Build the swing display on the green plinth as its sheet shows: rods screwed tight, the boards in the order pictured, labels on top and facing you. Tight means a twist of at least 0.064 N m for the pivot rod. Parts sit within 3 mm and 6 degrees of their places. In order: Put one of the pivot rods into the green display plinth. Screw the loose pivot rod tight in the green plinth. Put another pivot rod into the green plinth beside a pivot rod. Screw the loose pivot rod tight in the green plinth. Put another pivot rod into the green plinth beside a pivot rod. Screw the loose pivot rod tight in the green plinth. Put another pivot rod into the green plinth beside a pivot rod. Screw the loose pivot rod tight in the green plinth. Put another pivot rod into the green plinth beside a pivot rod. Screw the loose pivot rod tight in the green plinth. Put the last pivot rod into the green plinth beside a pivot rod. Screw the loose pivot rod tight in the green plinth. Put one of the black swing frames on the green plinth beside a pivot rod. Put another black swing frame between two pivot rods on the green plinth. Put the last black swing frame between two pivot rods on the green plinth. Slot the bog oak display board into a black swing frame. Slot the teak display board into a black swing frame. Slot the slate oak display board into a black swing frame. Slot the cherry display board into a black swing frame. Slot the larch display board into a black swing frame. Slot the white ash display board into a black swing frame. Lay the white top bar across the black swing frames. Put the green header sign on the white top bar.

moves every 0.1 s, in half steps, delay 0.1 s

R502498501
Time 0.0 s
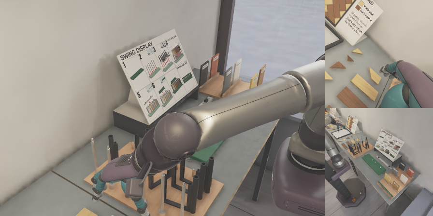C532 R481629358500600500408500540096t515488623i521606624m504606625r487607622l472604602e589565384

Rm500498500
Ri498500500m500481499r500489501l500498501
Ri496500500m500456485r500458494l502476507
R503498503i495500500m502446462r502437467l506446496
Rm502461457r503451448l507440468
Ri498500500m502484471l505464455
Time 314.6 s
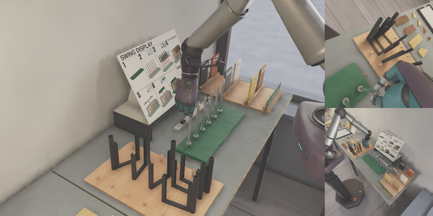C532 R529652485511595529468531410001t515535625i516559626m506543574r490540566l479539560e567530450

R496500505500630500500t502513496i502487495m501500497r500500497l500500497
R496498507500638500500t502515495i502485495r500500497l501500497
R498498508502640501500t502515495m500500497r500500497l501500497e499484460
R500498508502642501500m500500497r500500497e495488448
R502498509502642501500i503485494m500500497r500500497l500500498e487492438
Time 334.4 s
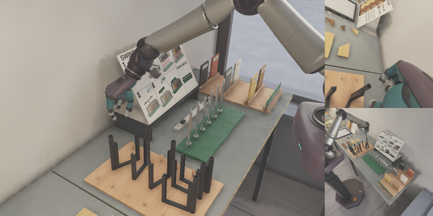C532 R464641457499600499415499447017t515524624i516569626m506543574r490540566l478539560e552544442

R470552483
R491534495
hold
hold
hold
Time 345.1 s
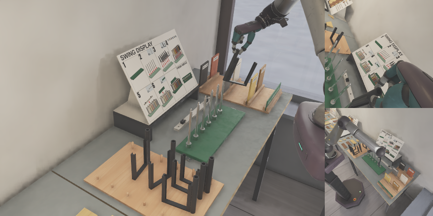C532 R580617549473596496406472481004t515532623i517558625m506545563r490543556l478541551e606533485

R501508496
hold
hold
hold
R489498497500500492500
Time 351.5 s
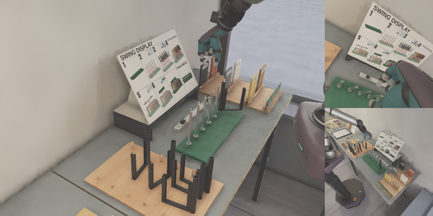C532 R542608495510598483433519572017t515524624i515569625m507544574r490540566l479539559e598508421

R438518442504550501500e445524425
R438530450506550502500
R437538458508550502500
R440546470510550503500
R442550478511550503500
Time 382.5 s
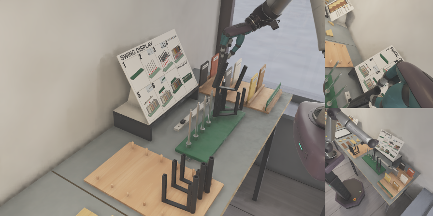C532 R563611525472596496406472482003t517533624i517558626m507545563r490543556l478541551e601519465

hold
R502498494
hold
hold
hold
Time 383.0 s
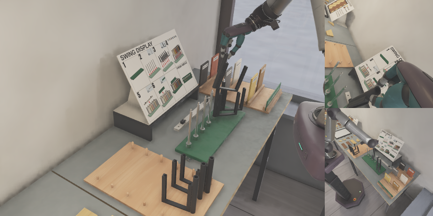C532 R563611525472596496406472482003t517533624i517558626m507545563r490543556l478541551e601518465

R501500498
R501502498
R498506499
R498508499
R498510499
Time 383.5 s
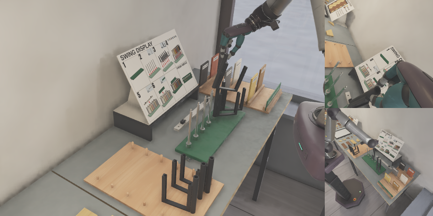C532 R563612525472596496406472482003t517533624i517558626m507545563r490543556l478541551e601519465

R499512498
R501512498
R502512499
R504510499
R505510497
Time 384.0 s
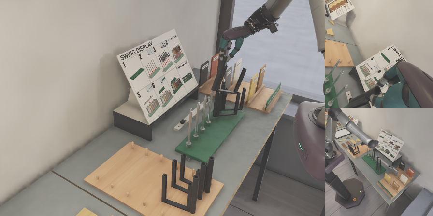C532 R563615525472596496406472482003t517533624i517558626m507545563r490543556l478541551e600520467

R505512497
R505512497
R502512499t500516495i502483493
hold
hold
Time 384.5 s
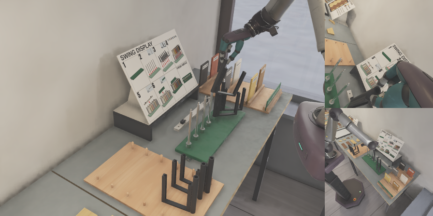C532 R563617525472596496406472482003t516533624i516557626m507545563r490543556l478541551e600521468

hold
hold
R491496495502500492500
R477496493503500482500
R459498490504500472500
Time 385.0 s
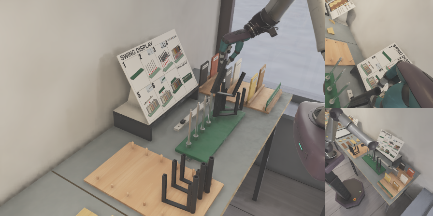C532 R563618525474596496405473482003t515533624i516557625m507545563r490543556l478541551e599520467

R449502489506500466500
R451514490506500466500
R461528492506500473500
R476548495503500482500
R490566499t501512496i502489496l500501499
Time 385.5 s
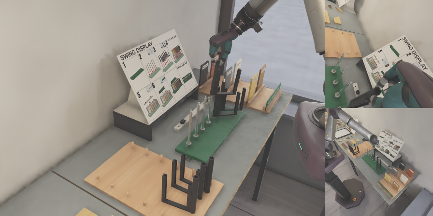C532 R554621524495600499402495481003t515533624i516557625m507545563r490543556l478541551e592520462

R500588500498502499500t501508498i501493498
R504604501e476548553
R506614500m500500501l501500501e475554557
R502612499e475556555
R502592499i501491497e482548545
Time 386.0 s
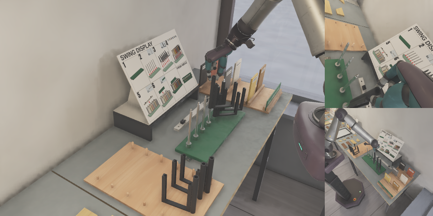C532 R554640524496600498402496482004t516532624i516558626m507545563r490543556l478542551e587529472

R502570499t501511497i502489496e487538536
R503546497t500512496i502488495m500500499e493526523
R503532497t500508498i501492498e495520517
R502520499
hold
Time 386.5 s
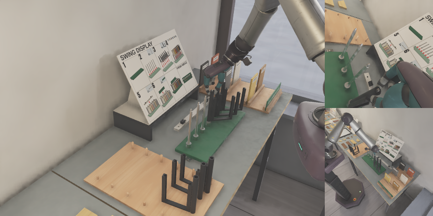C532 R554653524496600498402496482004t515533624i516558626m507545563r490543556l478542551e585535478

Rm500500501
Ri502490497
Rt501510497i502489496
Rt501512496i502487495
Rt500506498i501494498
Rt500499500i500501500
Rt500498500i500503500
Rt500496500i499504500
Rt500491500i499511500m500500502r500499502l500499501
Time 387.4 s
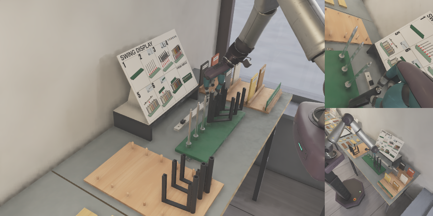C532 R554654524496600499402496482006t515531624i516560626m507545564r490543556l478542551e585536478

Rt500494500i499509499m500499505r500497503l501497503
Rt500498500i500505499m500498507r500498506l500499503
Rr500499504l500499505
Ri500499500m499501503r500500503l500499504
Rm499500502r500500502l501499504
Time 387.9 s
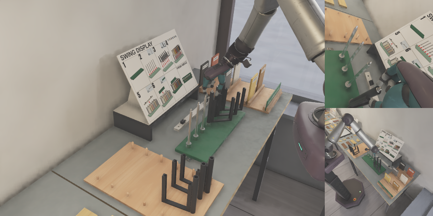C532 R554654524496600499402496482015t515526624i515569625m507543571r490540562l478540556e585536478

Rm500500502r500500502
Rm500500502r500500502
Rm500500502r500500502
Rr500500502
R503496497
R503484497
R501468496
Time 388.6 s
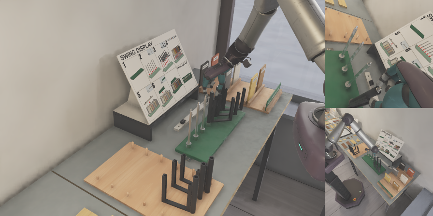C532 R554653524496600499402496482015t515526624i515568625m506543574r490540566l479539559e585535478

R498440485
R497418470
R490416434
R485424404500502500500t500499500i500501500
R479434389500512500500
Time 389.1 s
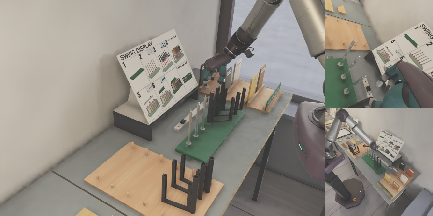C532 R552640516496600499402496482015t515526624i515569625m506543574r490540566l479539559e589524467

R475432394501524498500
R471418416499536498500t500499500
R469404435499544496500
R465390448497548495500
R466384454497550495500
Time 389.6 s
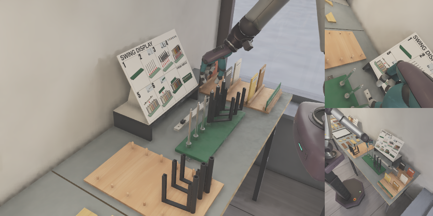C532 R546623499498600499400498506017t515524624i515569625m506543574r490540566l479539559e598510443

R465380458497550495500
R464380460497550495500
R464380460497548495500
R465382458497548495500
R464388454495548494500
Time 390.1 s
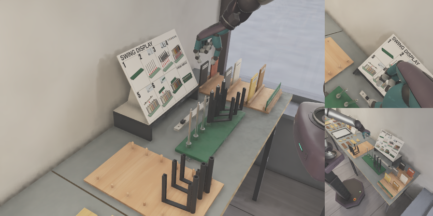C532 R538599490501600497408502539017t515524624i515569625m506543574r490540566l479539559e615505425

R463392449495550496500
R466406433497550497500
R467422415499548498500
R476466399501536498500
R486514392502522501500
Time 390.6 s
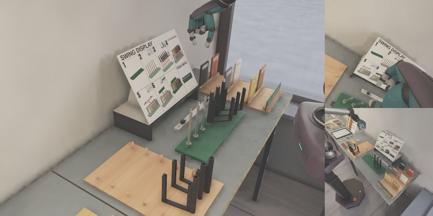C532 R531581476502600495425505566017t515524624i515569625m506543574r490540566l479539559e628504422

R501566398503506503500
R512600412505494504500
R520620427505486504500
R523628438505482504500
R524626447505480506500
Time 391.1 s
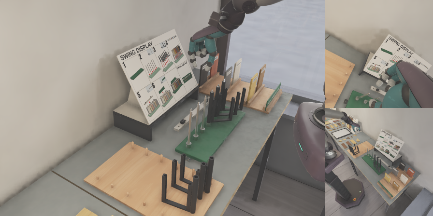C532 R532599458501600499424501565017t515524624i515569625m506543574r490540566l479539559e630505422

R524622453505480506500
R523608459503480505500
R519586464501484502500
R515568471501488502500
R512556474501492502500
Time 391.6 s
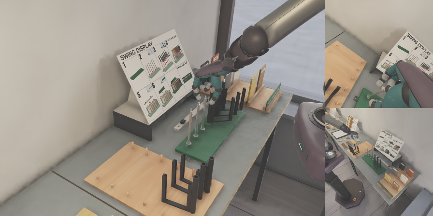C532 R536620450498600501416498555017t515524624i515569625m506543574r490540566l479539559e620504423

R513552479501492502500
R512558472501494502500
R512568460
R509578442503498505500
R498570416
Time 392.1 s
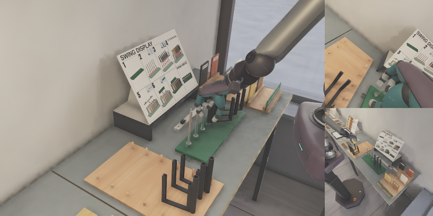C532 R538634443497600503414496551017t515524624i515569625m506543574r490540566l479539559e607506423

R489556390
R485552383
R486556394
R490556428
R497550461
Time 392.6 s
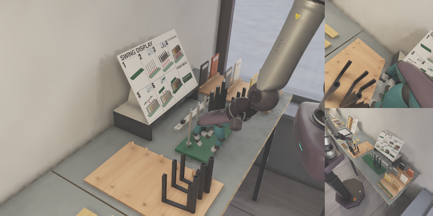C532 R535646422495600504414494551017t515524624i515569625m506543574r490540566l479539559e587512418

R500532487
R502516499
hold
hold
hold
hold
